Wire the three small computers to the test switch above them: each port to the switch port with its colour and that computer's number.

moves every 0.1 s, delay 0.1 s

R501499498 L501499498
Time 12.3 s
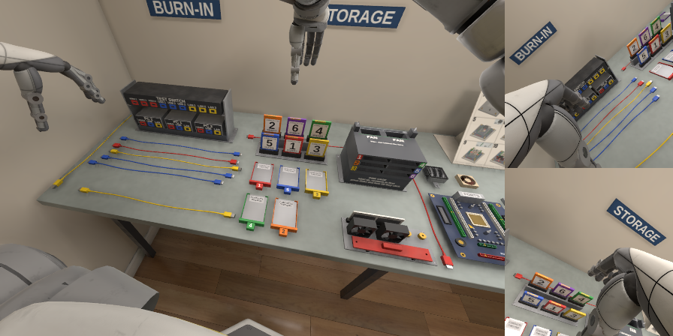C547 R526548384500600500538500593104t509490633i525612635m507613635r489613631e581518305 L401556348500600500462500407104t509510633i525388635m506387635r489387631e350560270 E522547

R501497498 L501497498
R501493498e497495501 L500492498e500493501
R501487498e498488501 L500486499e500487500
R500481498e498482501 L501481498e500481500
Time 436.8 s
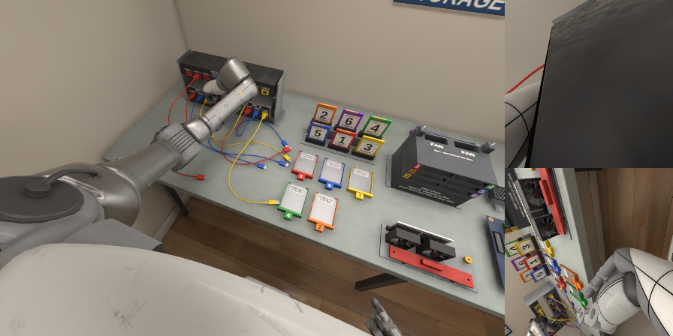C555 R566632252457468585522587544009t516533635i516568635m507547580r489544571e536592128 L460641438504598517594503465004t516463634i517434636m507452567r489454560e447601339 E522555

Lt505459479
Lt505459479
Lt505459479
Lt505459479
L500498499t505459479
L497498493t505459479i509544475
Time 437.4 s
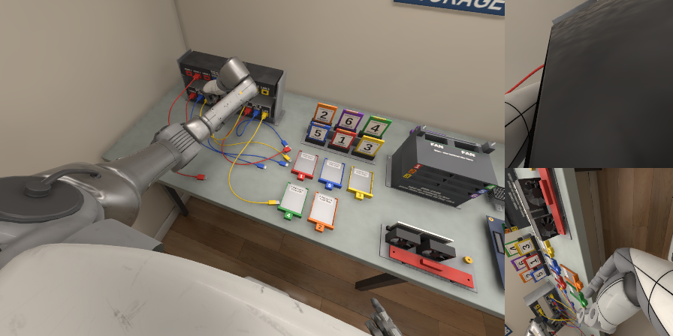C555 R566632252457468585522587544009t516533635i516568635m507547580r489544571e536592128 L460641438504598517594503465004t516463634i517434636m507452567r489454560e447601339 E522555

L494498486500501500500t505459479
L490499479499504501500t505459479e476515487
L488500473499508501500t505459479
L488499473500512500500t505459479
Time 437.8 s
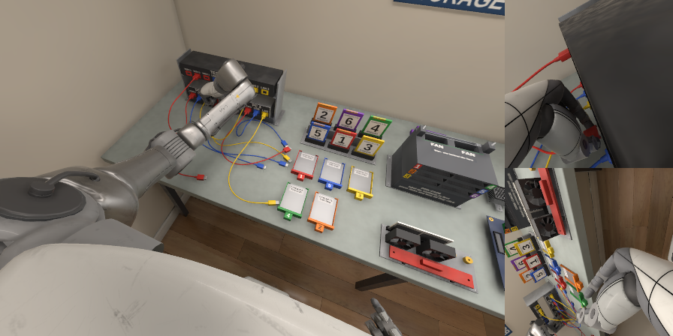C555 R566632252457468585522587544009t516533635i516568635m507547580r489544571e536592128 L458641432503599517592503462004t516463634i517434636m507452567r489454560e440605335 E522555

L489500475500514499500t505459479
L491501480500512499500t505459479
L493502485500509500500t505459479
L496501491500505500500t505459479
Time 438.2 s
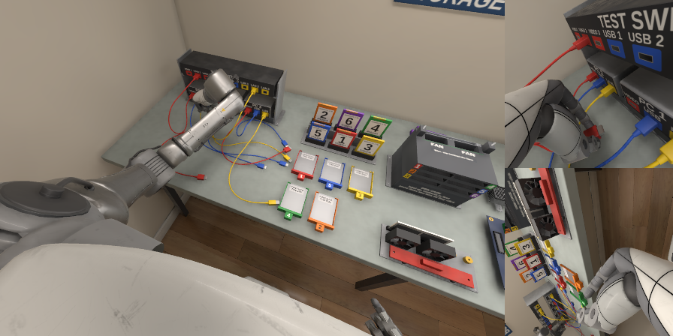C555 R566632252457468585522587544009t516533635i516568635m507547580r489544571e537592128 L454641422507598516584503446004t516463634i517434636m507452567r489454560e427613326 E522555

Lt505459479
Lt505459479
Lt505459479
Lt505459479
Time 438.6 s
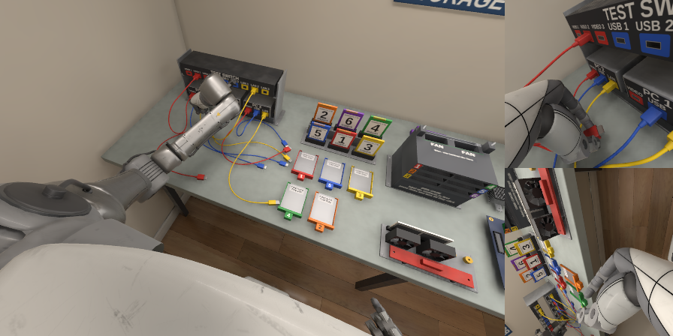C555 R566632252457469585522587544009t516533635i516568635m507547580r489544571e536592128 L452642420508598516581503442004t516463634i517434636m507452567r489454560e424614324 E522555

Lt505460479
Lt505460479
Lt505459479
Lt505459479
Lt505460479
Lt505460479
Lt505460479
Lt505459479
Lt505460479
Lt505460479
L499499496500501500500t505460479
L496500490500503501500t505460479
L493501484500505501500t505460479
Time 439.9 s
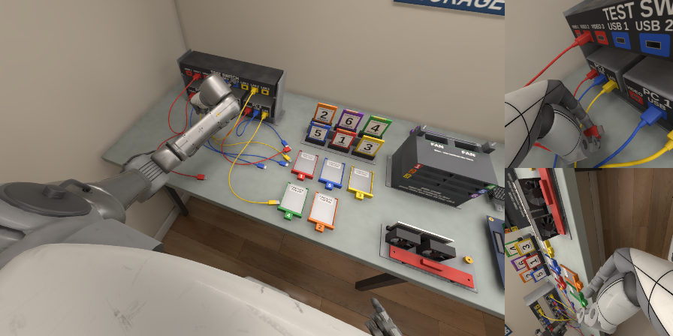C555 R566632252457469585522587544009t516533635i516568635m507547580r489544571e536592128 L452642419508598516581503441004t516463634i517434636m507452567r489454560e423614323 E522555

L490502478500506502500t505460479e479506484
L489504476499507502500t505460479e476505481
L491508477499507501500t505460479e479506481
L494511483500506501500t505460479e484506484
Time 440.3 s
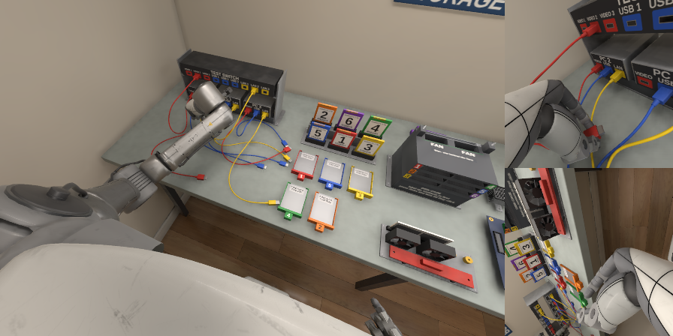C555 R566632252457468585522587544009t516533635i516568635m507547580r489544571e536592128 L448643411507599515575505434004t516463634i517434636m507452567r489454560e415617316 E522555

L499512492500504500500t505460479e493504490
L503511499500503500500t505460479e500502496
L504508502t505460479e503501500
L504504502t505460479e503501502
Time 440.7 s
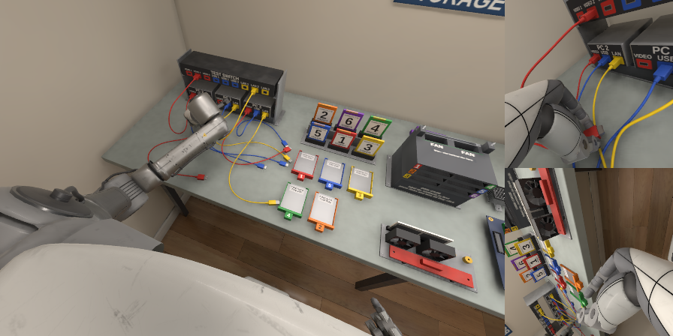C555 R566632252457469585522587544009t516533635i516568635m507547580r489544571e537592128 L448649407507599514570505429004t516463634i517434636m507452567r489454560e411619312 E522555

Lt505459478e502500501
Lt505459478
Lt505459478
Lt505459478
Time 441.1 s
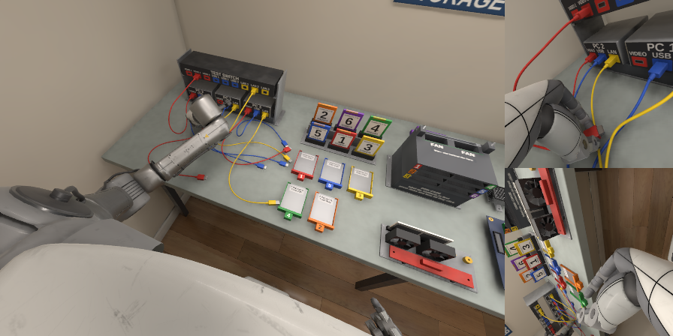C555 R566632252457469585522587544009t516533635i516568635m507547580r489544571e536592128 L448650408507599514570505429004t516463634i517434636m507452567r489454560e412619312 E522555

Lt505459478
Lt505459478
L500498499t505459478
L500496499t505459478
L500495500t505459478
L502495501t505459478
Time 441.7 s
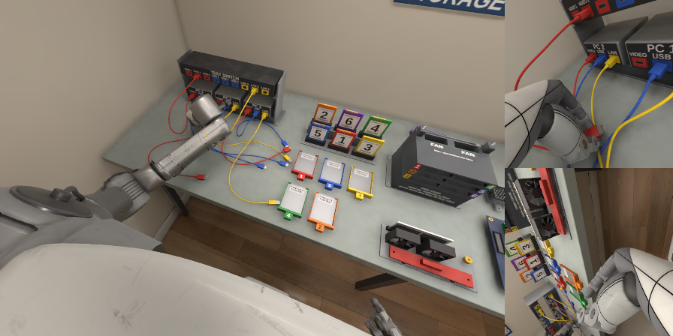C555 R566632252457469585522587544009t516533635i516568635m507547580r489544571e536592128 L448649408507599514570505429004t516463634i517434636m507452567r489454560e412619312 E522555

L503496501t505459478
Lt505459478
Lt505459478
Lt505459478
Lt505459478
L500499499t505459478
Lt505459478
Lt505459478
Lt505459478
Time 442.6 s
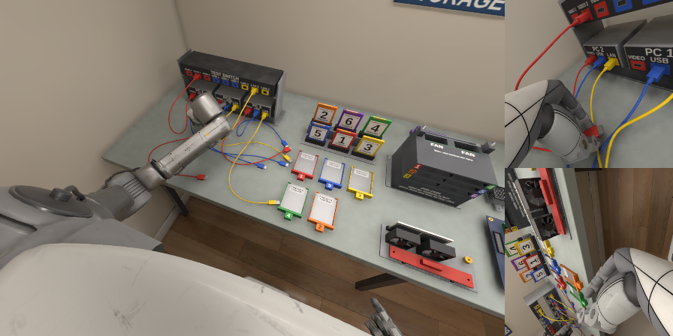C555 R566632252457469585522587544009t516533635i516568635m507547580r489544571e536592128 L449649409507599514570505429004t516463634i517434636m507452567r489454560e413619313 E522555

Lt505459478
Lt505459478
Lt505459478
Lt505459478
Lt505459478
Lt505459478
Lt505459478
L501500500t505459478
L502502501t505459478
L503502501t505459478
L502504501t505459479i509543476
Lt504468485i507535483m500500502r500501502
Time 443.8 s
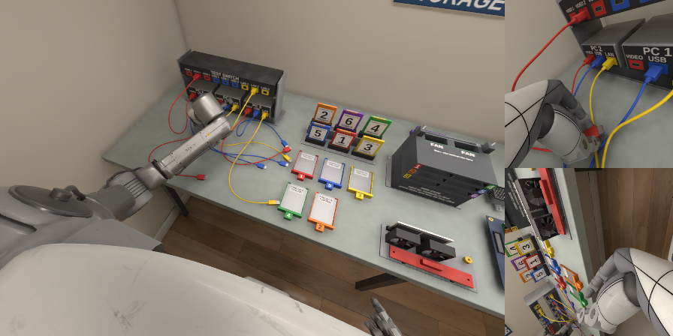C555 R566632252457469585522587544009t516533635i516568635m507547580r489544571e536592128 L450650409507599514570505429004t516463634i517434636m507452567r489454560e414619313 E522555

Lt501488496i503515495m500501504r500501506
Lt499505500i500497499m500501510r500504508
Lt499507501i500494500m500501507r500503508
Lt499507500i499494500r500501506
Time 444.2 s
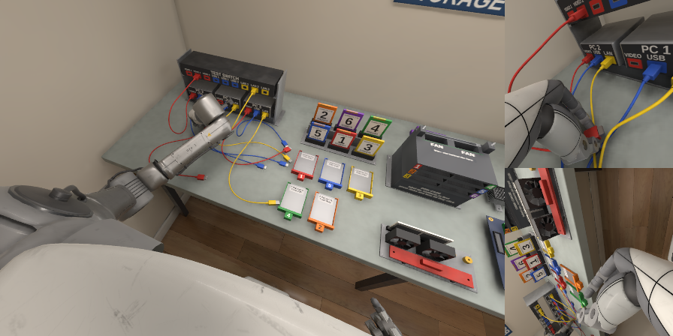C555 R566632252457469585522587544009t516533635i516568635m507547580r489544571e536592128 L450651409507599514570505429006t516465634i517433635m507453572r489456566e414619313 E522555

Lt499506500i499496500m500500502r500499503
Lt499505500i499499500m500500502
Lm500500502
Lt500495499i500504499m500500502
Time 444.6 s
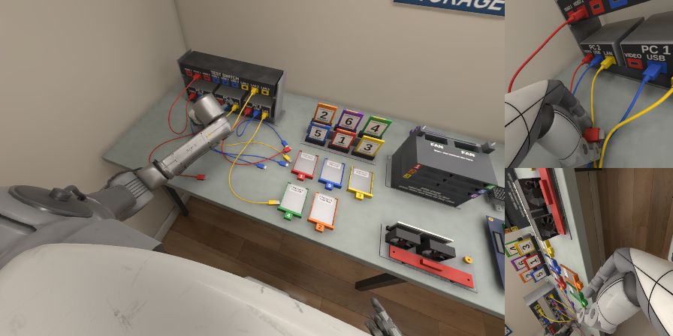C555 R566632252457469585522587544009t516533635i516568635m507547580r489544571e536592128 L450651409507599514570505429015t515472634i516427635m507453577r489457571e414619313 E522555

Lt501483496i502514496m500500499r500500497
Lt503474492i504523492m500500497
Lt502476492i504521492r500500497
Lt501486496i502513496m500500497r500500497
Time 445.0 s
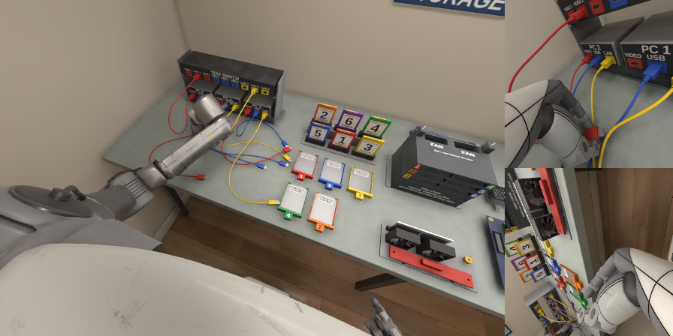C555 R566632252457469585522587544009t516533635i516568635m507547580r489544571e536592128 L450651409507599514570505429005t516465633i517433634m507453577r489457569e414619313 E522555

Lt500489497i501511497m500500497r500500497
Lt500492498i500507498m500500497r500500497
Lt500495499i500505499m500500497r500499497
Lt500497500i500503500m500500497r500499497
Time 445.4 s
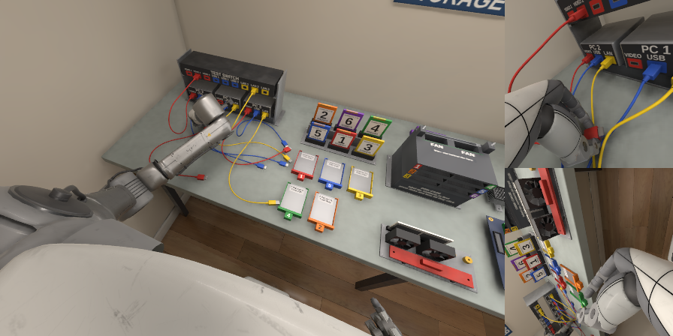C555 R566632252457469585522587544009t516533635i516568635m507547580r489544571e536592128 L450651409507599514570505429006t516465633i517432634m507453573r489457565e414619313 E522555

Lt500497500i500502500
Lt499499500i500502500m499500500r500501500
Lt499502500i500499500m500500502r500501505
Lt499505500i500497500m500500508r500500507
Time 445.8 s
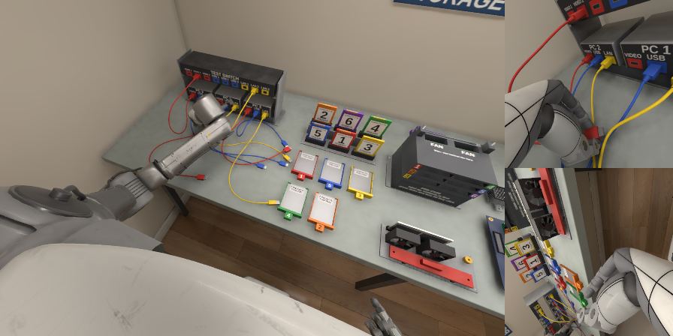C555 R566632252457469585522587544009t516533635i516568635m507547580r489544571e536592128 L450651409507599514570505429007t516465634i516431635m507453570r489456563e414619313 E522555

Lt499505500i500496500m500500507r500501506
Lr500500504
Lm499500502
Lm500500502
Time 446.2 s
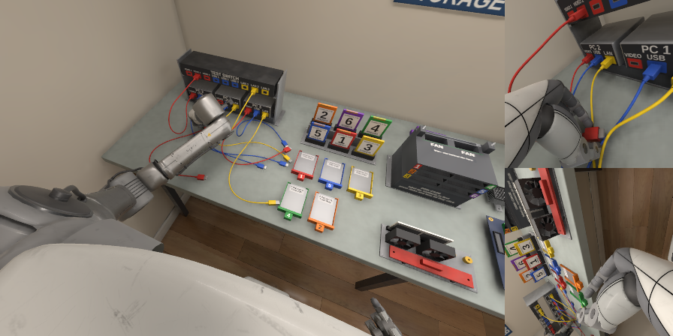C555 R566632252457469585522587544009t516533635i516568635m507547580r489544571e536592128 L450651409507599514570505429014t515471634i517427635m507453578r489457570e414619313 E522555

L500498499m500500502
L499496499499503499500
L498495498499507498500
L495495496499511498500
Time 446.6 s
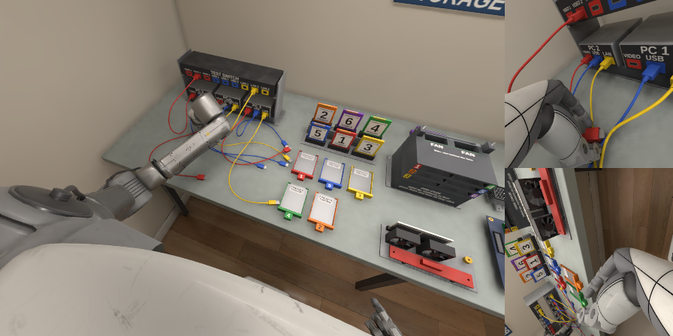C555 R566632252457469585522587544009t516533635i516568635m507547580r489544571e536592128 L450650409508599513568504427015t515471634i517427635m507454580r489457571e413619313 E522555

L491496494499512498500
L489498494499512497500
L490500494499511497500
L493500495500506499500e484495494
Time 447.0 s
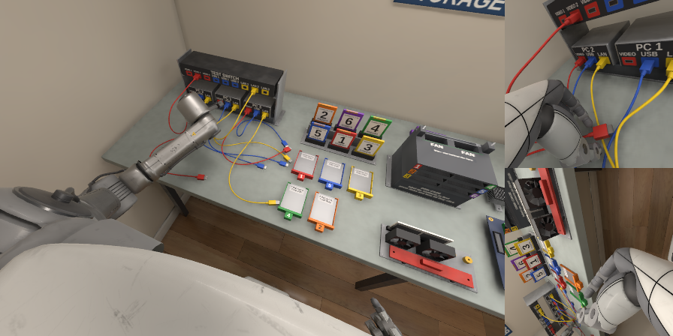C555 R566632252457468585522587544009t516533635i516568635m507547580r489544571e537592128 L447649407514599509554500416015t515471634i517427635m507453580r489457571e405617310 E522555

L497500497500502500500
hold
hold
L500501501500506500500
